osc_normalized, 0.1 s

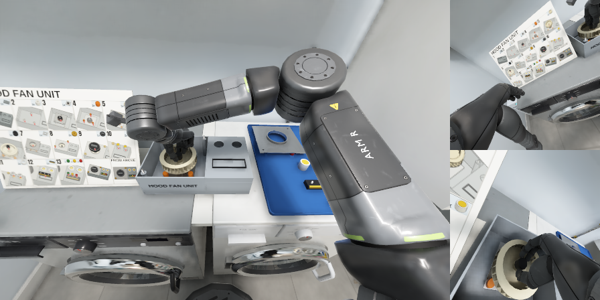R 532 -21 88, 0 0 -100, 85 -53 0, 25, tips 15 27 125, 24 67 126, 6 66 125, -10 43 56, -22 42 51. L 331 421 204, 0 0 -100, -100 9 0, 96, tips 15 12 123, 21 -106 124, 4 -106 125, -13 -107 122, -28 -104 102. Base. Head -20 35. Camera 142 -28 444, 69 -28 -67, -34 -94 5

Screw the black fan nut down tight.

[0.003, -0.003, 0.005, -0.001, -0.005, 0.334, 0.47, -0.001, -0.006, 0.000, 0.000, 0.000, 0.000, 0.000, 0.000, 0.000, 0.001, -0.008, 0.014, -0.004, -0.001, 0.007, 0.000, 0.000, 0.000, 0.000, 0.000, 0.000, -1.00, 0.000, 0.000, 0.000, 0.000, 0.000, 0.000, 0.000, 0.000, 0.000, 0.000, 0.000, 0.000, 0.000, 0.000, 0.000, 0.000, 0.000, 0.000, 0.000, 0.000]
